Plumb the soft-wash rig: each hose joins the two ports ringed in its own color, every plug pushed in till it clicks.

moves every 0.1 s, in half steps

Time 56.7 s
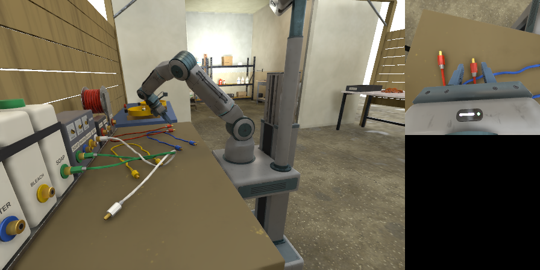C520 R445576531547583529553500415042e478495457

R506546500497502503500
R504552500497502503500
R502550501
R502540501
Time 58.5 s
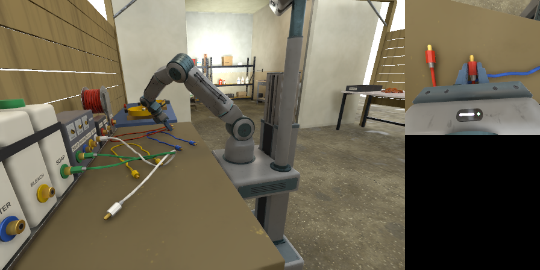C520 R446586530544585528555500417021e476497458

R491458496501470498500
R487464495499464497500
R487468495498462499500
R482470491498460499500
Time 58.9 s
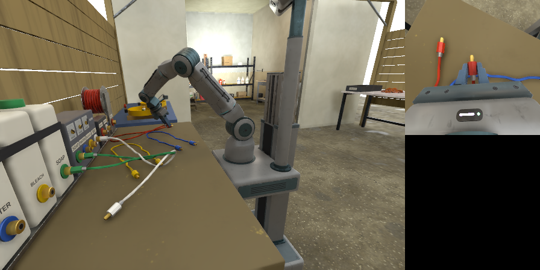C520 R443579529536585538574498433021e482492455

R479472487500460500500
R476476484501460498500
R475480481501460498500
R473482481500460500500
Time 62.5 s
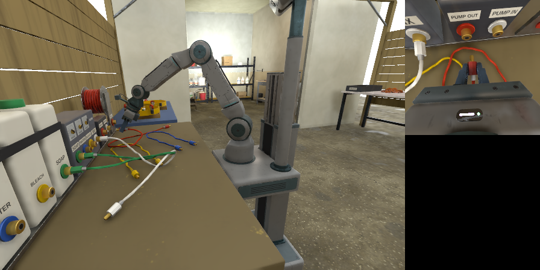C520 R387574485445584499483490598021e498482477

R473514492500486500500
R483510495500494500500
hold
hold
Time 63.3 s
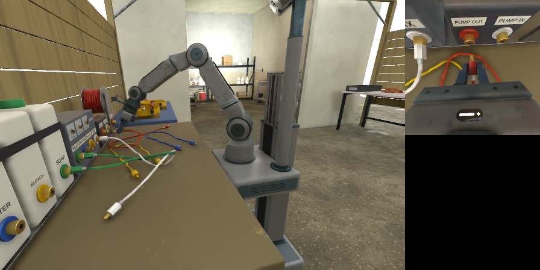C520 R383575484446584497479490597021e494485479

R470494488
R471498491
R474500494
R478502496
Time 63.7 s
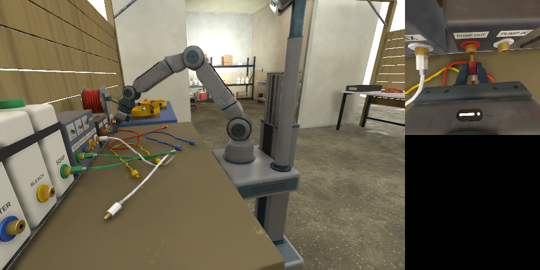C520 R378575483447585497479490597021e490487478

R476502495
R477500493
R477500493499500502500
R478500491499500504500
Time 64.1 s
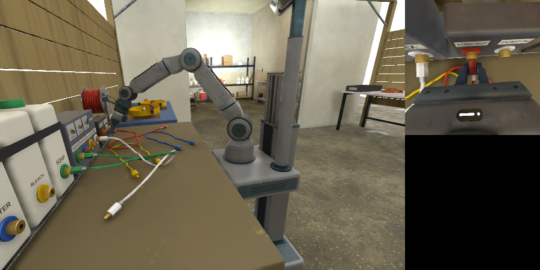C520 R374575482447585497479490597021e487489477

R480500490
R478500489
R480500492500500506500
R482500491
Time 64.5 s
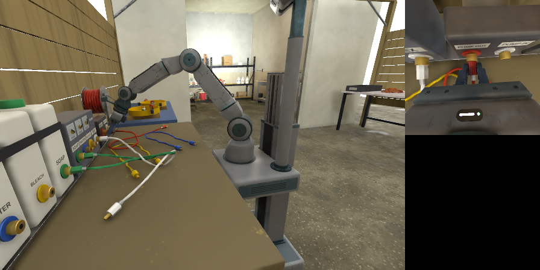C520 R373575482446584498479489597021e486490477

hold
R487500490
hold
hold
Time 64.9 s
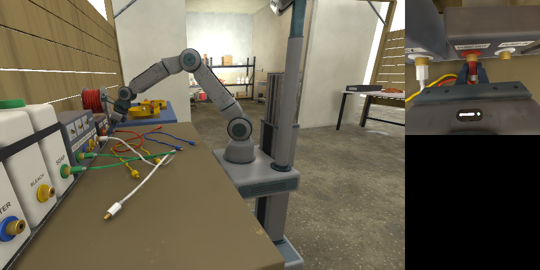C520 R373575482446584498480489597021e486490477

hold
hold
hold
hold
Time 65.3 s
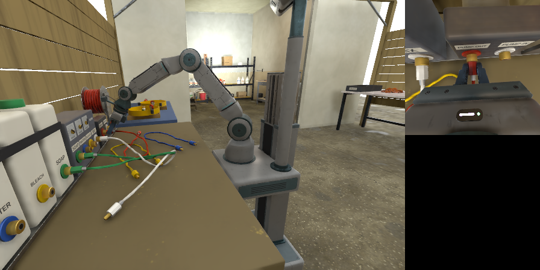C520 R373575482446584498480489597021e486490477

R486500492
hold
hold
hold
R483500489499498502500
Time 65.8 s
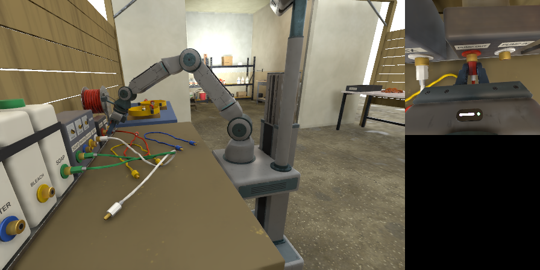C520 R373575482446584498479489597021e486490477

R479500487
R477500487499498504500
R477502487497500507500
R483500489
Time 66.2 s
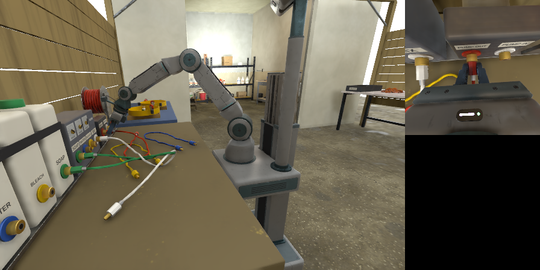C520 R373575482445584498480489597021e485490477

R490500494499498502500
R498498499501498498500
R504498501
R504498500498500499500
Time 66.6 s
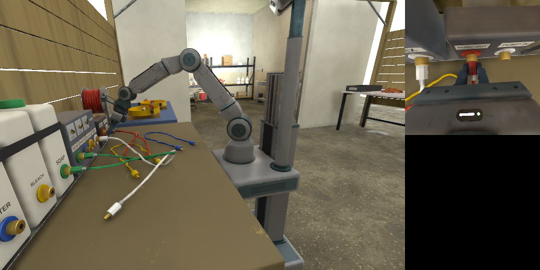C520 R373575482446584498479489597021e486490477

hold
R504498500
hold
R504498501
R504498501501500498521
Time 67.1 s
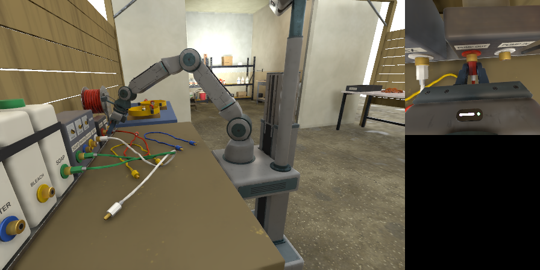C520 R373575482446584497479490597023e486490477

hold
hold
hold
R506492500
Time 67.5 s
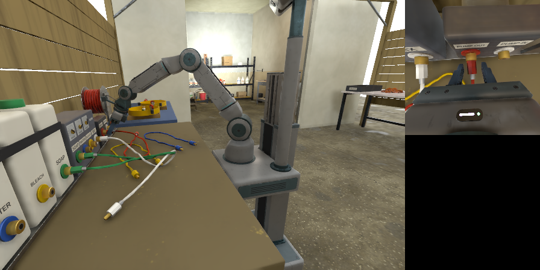C520 R374574482447585498479490597042e486489477

R515472500
R525456503500506500500
R530450510497516501500
R532458513498526499500
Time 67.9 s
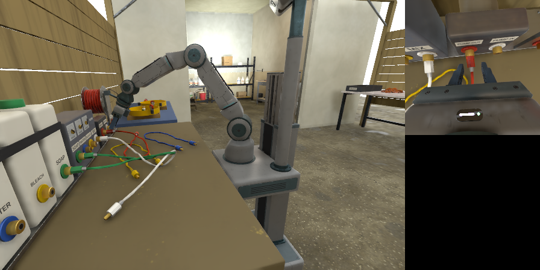C520 R379566483446584501486491599042e492485475

R529468514498534499500
R523480518498538499500
R521492528497538501500
R519500533497538501500
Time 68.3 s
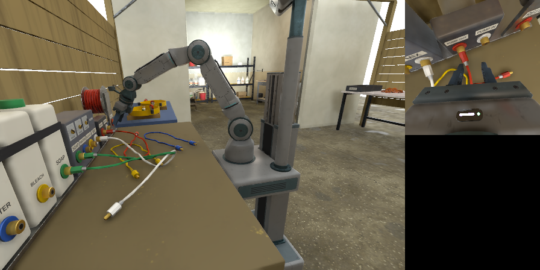C520 R384563488448584513512492599042e496482469

R516502536498538499500
R512506535498538499500
R510510539498538499500
R511510537497538501500
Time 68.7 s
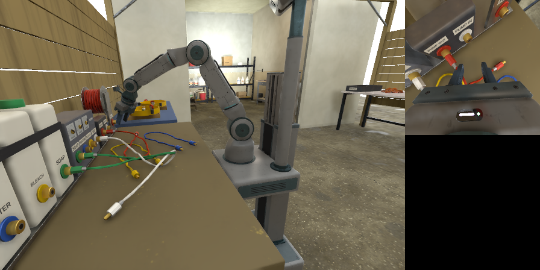C520 R386564495453585525537493593042e496482465

R511508537497538501500
R511510537499538502500
R511510537500538500500e485510490
R510512534499538502500e482512491
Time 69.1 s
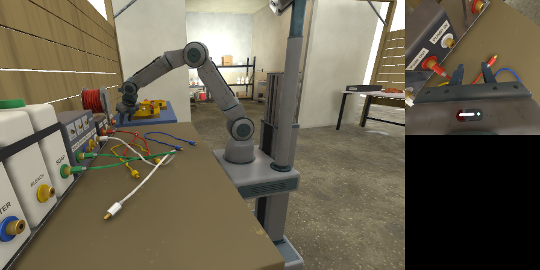C520 R388566502461585536560495580042e493484461

R511512537497538501500e480514490
R512514535497538501500
R511514532499538502500
R511516532499536502500
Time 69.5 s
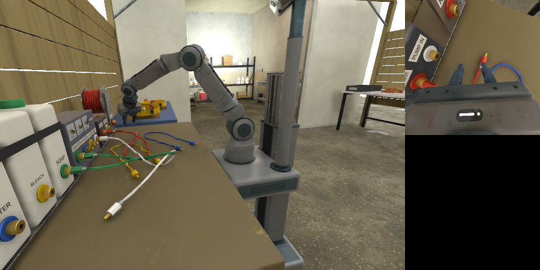C520 R391569509470585544579497561042e489487459

R511518532499536502500
R511518532499538502500
R512518530499538502500
R511520526499536502500
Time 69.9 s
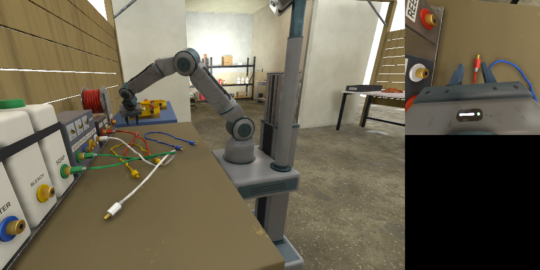C520 R393572515481585550592498538042e483491457

R509518525499534502500
R507516520500528500500
R507512516500522500500
R504508510500514500500
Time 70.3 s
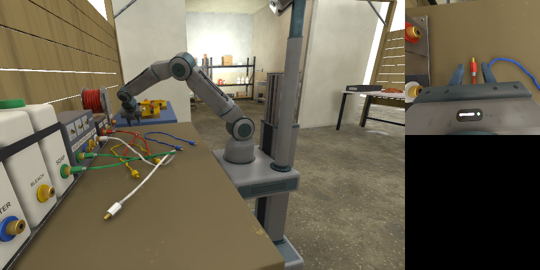C520 R395575519490585552598499521042e478495456

hold
hold
hold
R502514501
R504530501499500502500
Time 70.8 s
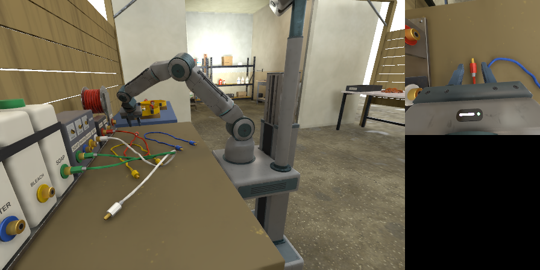C520 R395576520491585553598499519042e477496456

R504546501499502502500
R502550501
R500548500500502500500
R500540500
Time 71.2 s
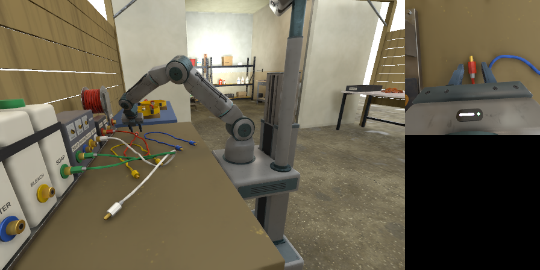C520 R395586520491585552598500518042e474499455

R500530500
R500522500
hold
R500504500
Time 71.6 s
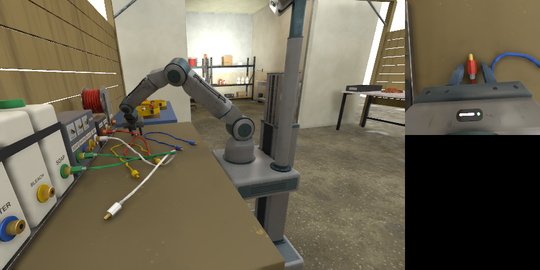C520 R395590520491585552598500518042e473501455

hold
hold
R500502500500500500460
R500502500500500500460
R498502499500500500475
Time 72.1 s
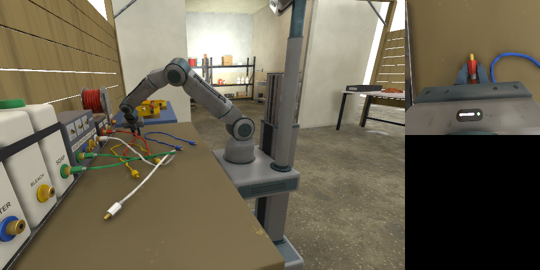C520 R395590520491585553598499518021e473501455

hold
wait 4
R496482505500496500500
R494466510500492500500
R495458513501482498500
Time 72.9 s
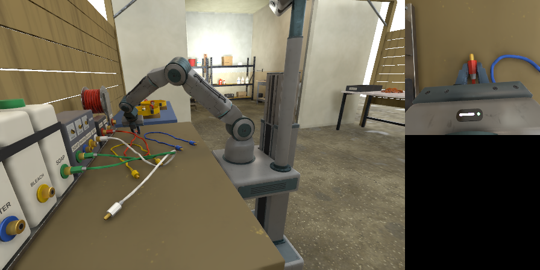C520 R395587521490585552598499520021e474500456

R494464510501472498500
R491470507501466496500
R492472510501464496500
R491474512501462496500
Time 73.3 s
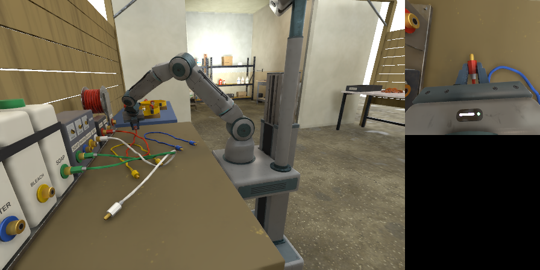C520 R393581522481585550591497541021e478495460

R490474513501462496500
R490478515503462497500
R487482516503462497500
R488486519503462499500
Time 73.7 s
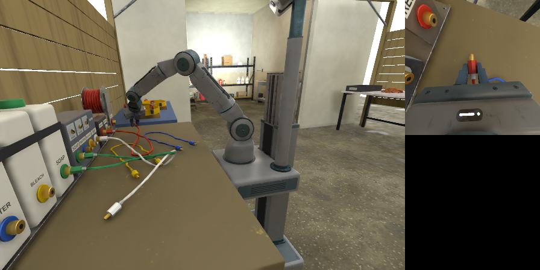C520 R391577525470584545577493563021e483491466

R487486521501462498500
R487490523501462496500
R485492522503462497500
R486496520503462497500
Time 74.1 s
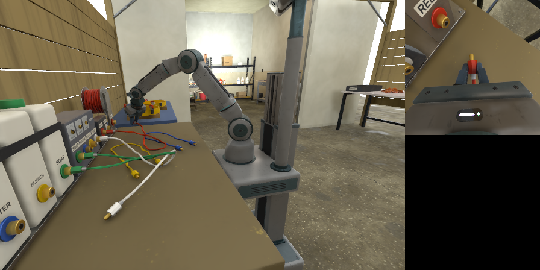C520 R388575530461585537558491581021e486490476

R487496521503462497500
R487496523503462499500
R485498522504462500500
R485498522504462500500
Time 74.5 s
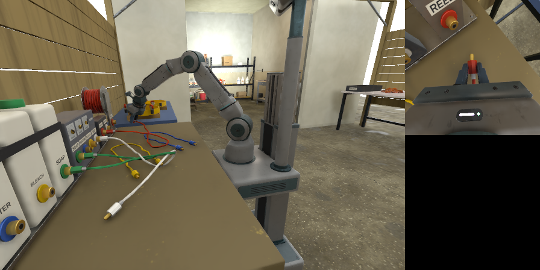C520 R385574534454584528535488593021e488490486

R484498519505462498500
R483498521504462500500
R482500519504462500500
R479500515504462500500
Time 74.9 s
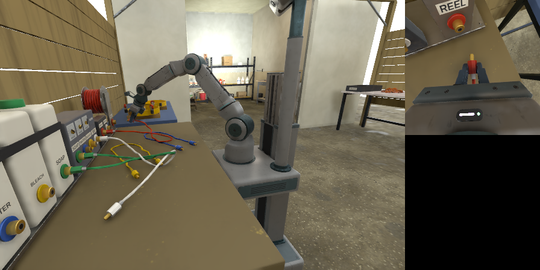C520 R382574538449584517509485598021e489494497

R475500509504462500500
R473504502504464501500
R473506498504470501500
R473506493502478501500
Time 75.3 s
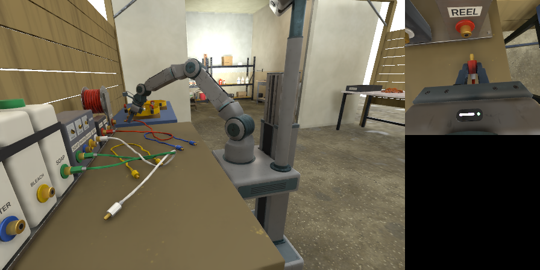C520 R377575540445584507485483597021e488499506

R471506491502486501500
R483506495
hold
R500498500
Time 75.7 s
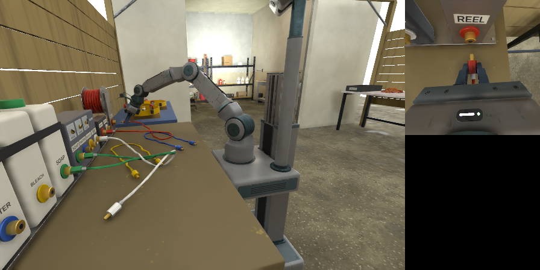C520 R373576538445583504479482596021e486502507

hold
hold
R488496497501500498500
R479492494
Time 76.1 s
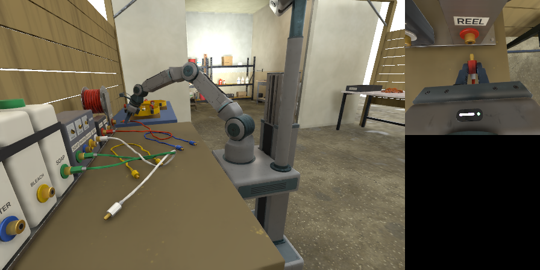C520 R372575538445584504479482596021e485503507

R471494491
R473496493
R474500494
R474502494
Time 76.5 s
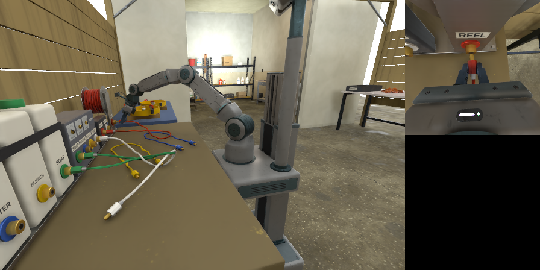C520 R366575537446584504479482596021e481506506

R477502493
R477500493
R476498490499500502500
R475500488499500504500
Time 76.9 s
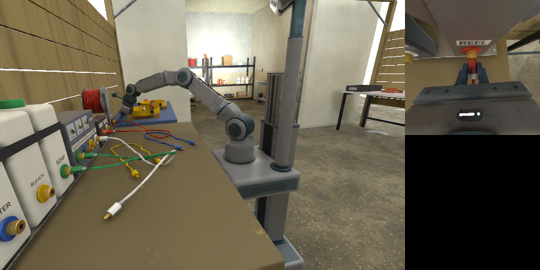C520 R363575536446584504479482596021e477510505

R475500486500500506500
R474500485
R475500486
R480500486
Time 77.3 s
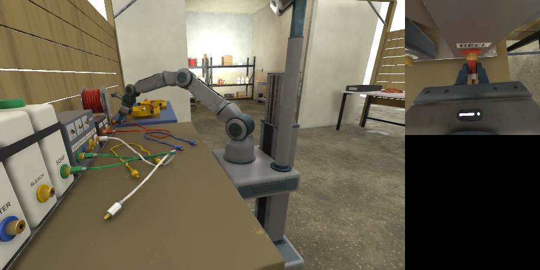C520 R362575536446584505480482596021e476510505

hold
R480500486
hold
R478500485499496504500
R477500482
R475500481
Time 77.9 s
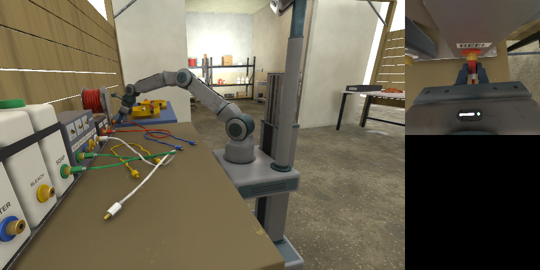C520 R362575536446584505479481596021e476511505

R471500480496498509500
R477500482
R485500488498498506500
R494498493500498500500
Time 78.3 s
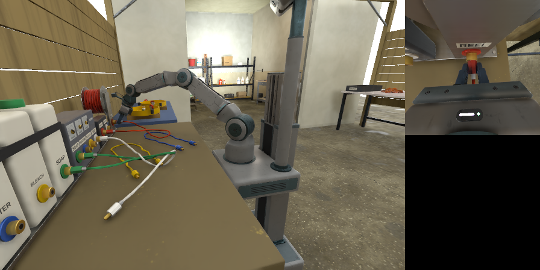C520 R362575536445583504480482596021e476510505

R501498498
R503498499500498500500
R503498499
R503498499
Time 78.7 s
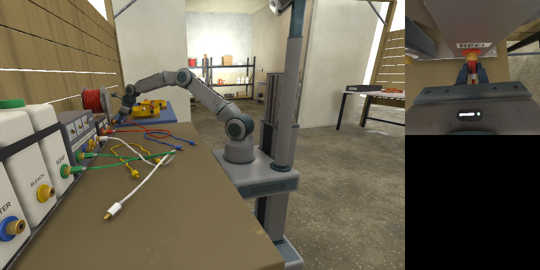C520 R362575536445584504479482596021e477510505

R503498499
R503498499500500500500
R502498501
R504498501
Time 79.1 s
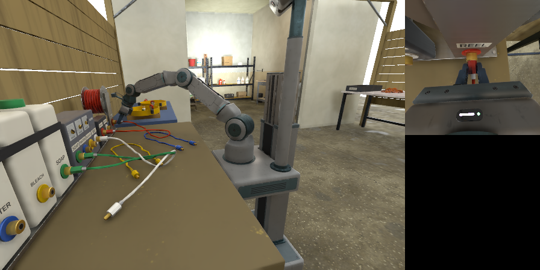C520 R362575536445584504479482596021e477510505

R504498501500500500521
hold
hold
hold
R504498501
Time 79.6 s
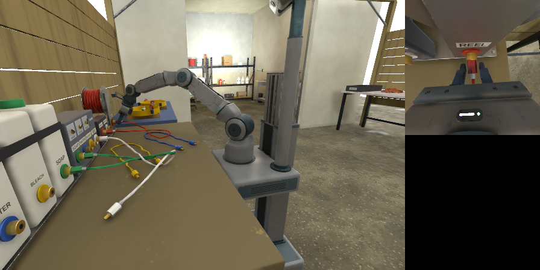C520 R363575536445584504480481596042e477510505

hold
R500498494
R510482497
R522460500500498500500
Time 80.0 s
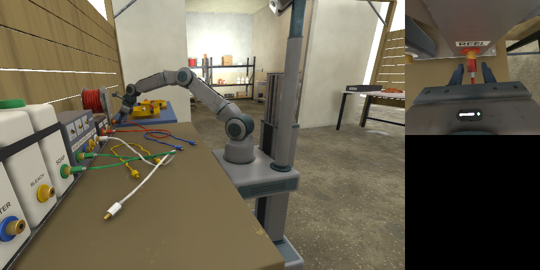C520 R363574536445584505480482596042e478509505

R539444500498496499500e540464507
R550440488498492499500
R553458452498490499500
R549478414498488499500
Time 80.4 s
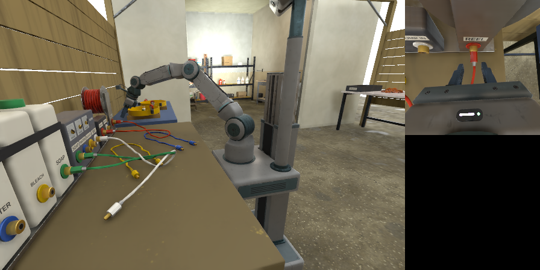C520 R372563533445584501475482595042e487499504

R545494393496486499500
R543496392496486500500
R541498391496486500500
R539498391496486499500
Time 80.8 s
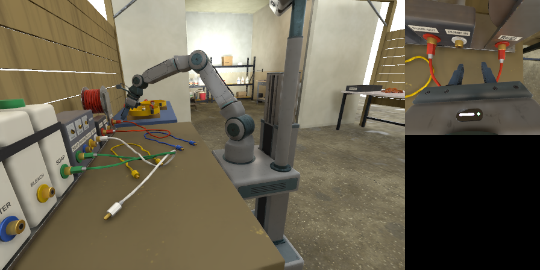C520 R381562511445583494467484593042e497489497

R540500389496486499500
R539500391496488499500
R539498391496488499500
R539498391498486499500
